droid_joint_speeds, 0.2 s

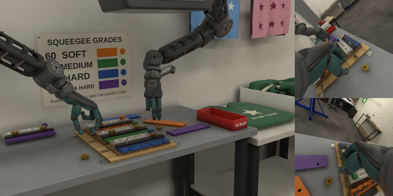R joints 39 50 -99 120 72 -55 -75, 146 -104 926, 0 0 -100, -78 63 0, 29, tips 15 25 124, 24 69 126, 7 69 126, -10 40 66. L joints 29 72 -95 126 67 -30 -59, 149 182 926, 0 0 -100, 27 96 0, 25, tips 15 -28 123, 23 -69 125, 6 -68 124, -10 -40 65. Torso joints 575. Base. Camera -773 578 1236, 80 -56 -21, -58 -82 -3

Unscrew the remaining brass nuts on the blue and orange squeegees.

[-0.16, -0.55, -0.20, 0.04, -0.52, -0.20, 0.43, 0.69, 0.000, 0.000, 0.000, 0.000, 0.000, 0.000, 0.000, 0.000, 0.000, 0.000, 0.000, 0.000, 0.41, -0.61, 0.04, -0.34, 0.24, -0.36, 0.15, 0.69, 0.000, 0.016, 0.004, 0.000, 0.000, 0.000, 0.000, -0.008, 0.003, 0.000, 0.000, 0.000, 0.001, 0.000, 0.000, 0.00]
